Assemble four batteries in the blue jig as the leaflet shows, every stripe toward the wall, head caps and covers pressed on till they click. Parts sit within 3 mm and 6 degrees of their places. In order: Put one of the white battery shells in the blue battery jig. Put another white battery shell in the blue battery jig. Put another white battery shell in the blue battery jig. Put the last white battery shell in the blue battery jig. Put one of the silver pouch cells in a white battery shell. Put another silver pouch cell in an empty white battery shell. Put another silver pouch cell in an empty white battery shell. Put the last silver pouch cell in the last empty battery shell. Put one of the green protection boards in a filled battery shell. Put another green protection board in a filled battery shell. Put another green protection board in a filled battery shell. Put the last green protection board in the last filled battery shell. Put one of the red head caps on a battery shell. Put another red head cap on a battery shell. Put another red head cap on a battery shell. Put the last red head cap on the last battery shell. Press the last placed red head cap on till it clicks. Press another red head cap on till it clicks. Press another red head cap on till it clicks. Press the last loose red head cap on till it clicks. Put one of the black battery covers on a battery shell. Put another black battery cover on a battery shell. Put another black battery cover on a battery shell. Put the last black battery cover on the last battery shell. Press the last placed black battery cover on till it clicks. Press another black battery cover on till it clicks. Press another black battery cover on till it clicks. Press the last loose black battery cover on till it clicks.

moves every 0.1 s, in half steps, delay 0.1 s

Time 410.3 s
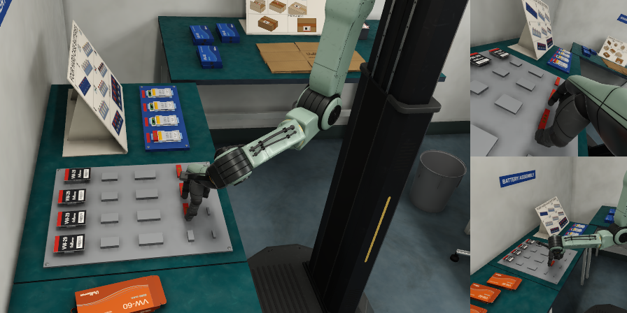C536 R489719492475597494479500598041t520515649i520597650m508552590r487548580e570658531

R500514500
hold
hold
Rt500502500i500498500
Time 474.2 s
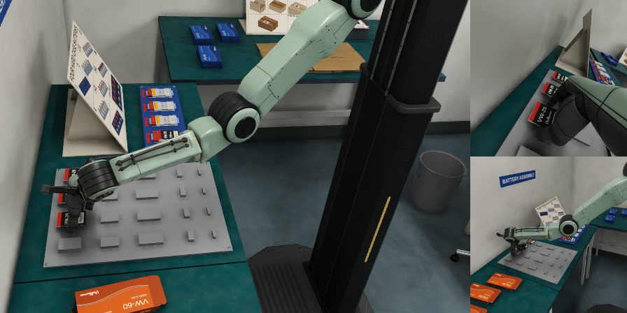C536 R418721476474596494478500598032t520520649i520589650m508552585r487549575e513650497

R500496500t500506499m500500496r500501497
R500486500
R501476502
R506468508
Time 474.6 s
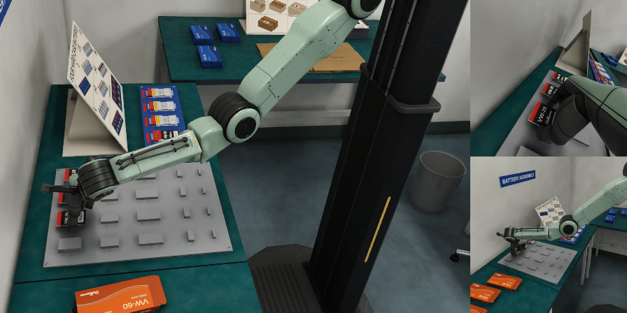C536 R418720476474596494478500598032t520520649i520589650m508552581r487549572e514650497

R513466518
R522472531
R533478545
R542486558
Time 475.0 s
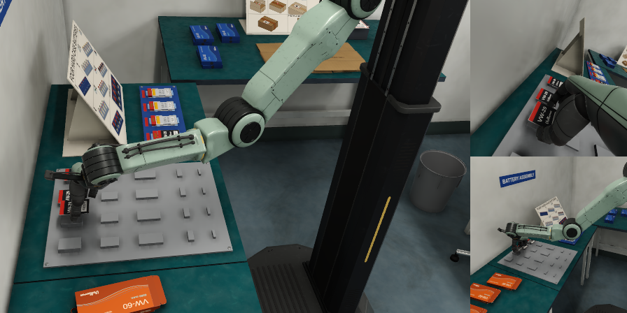C536 R420713480474596494478500598032t520520648i520589650m508552580r487550572e518656501

R549492568501500502500
R556498578500500503500
R561500581
R562502586501500502500
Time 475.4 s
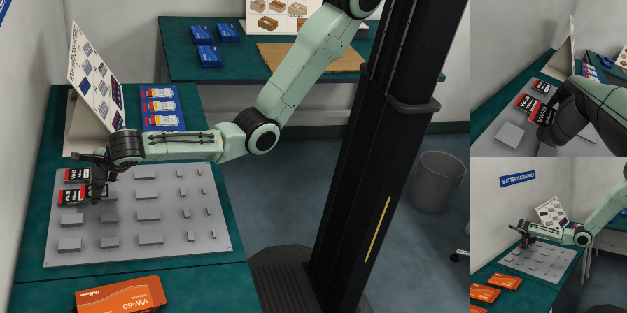C536 R431711494473596493478501598032t520520648i520589650m508552580r487550572e531668512

R562502586501500502500
R563502587501500502500
R562502586501500502500
R559502585501502502500
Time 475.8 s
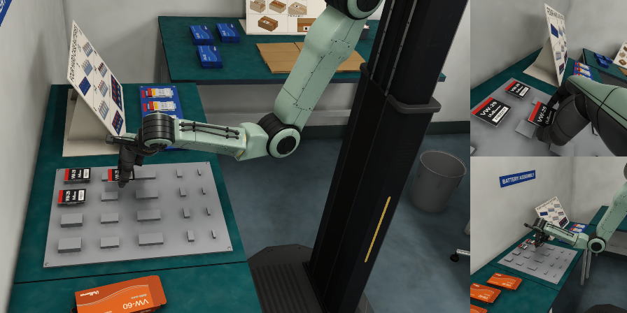C536 R444710513471596493477501597032t520520648i520589650m508552580r487550572e547678524

R553502583500502503500
R545502583501500504500
R538500586
R532500588
